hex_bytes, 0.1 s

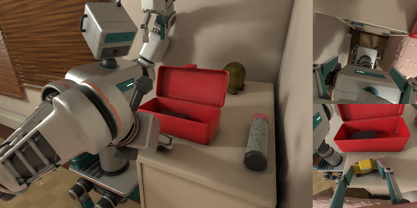R -21 269 406, 24 64 73, 95 0 -31, 70. L -8 63 888, 0 100 0, -49 0 -87, 144. Camera 635, -2 38 92, 100 5 0

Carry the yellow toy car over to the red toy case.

7FB7FE7FF80080080093C800800800800800800001
